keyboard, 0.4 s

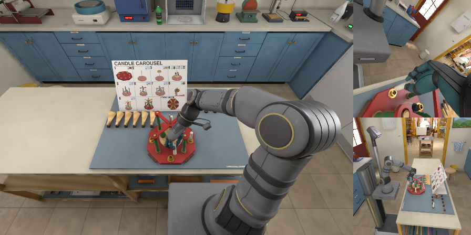R -6 553 291, 1 100 -7, -84 -3 -55, 6, tips 13 31 104, 20 48 105, 5 51 105. Base. Head 0 52. Camera 721, 0 78 62, 100 0 0

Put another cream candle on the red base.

> a6 f29 w2 i2 q3 j1 x6
